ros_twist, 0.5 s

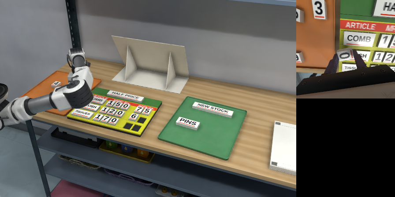R 655 96 952, 1 1 -100, 74 -67 0, 45. Base. Camera 103 -1171 1801, 51 67 -55, 79 -61 -1

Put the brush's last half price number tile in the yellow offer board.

twist: {linear: {x: 0.056, y: -0.111, z: 0.001}, angular: {x: 0.00, y: 0.01, z: -0.71}}
gripper: {position: 0.035}
cmd_vel: {linear: {x: 0.000, y: 0.000}, angular: {z: 0.000}}
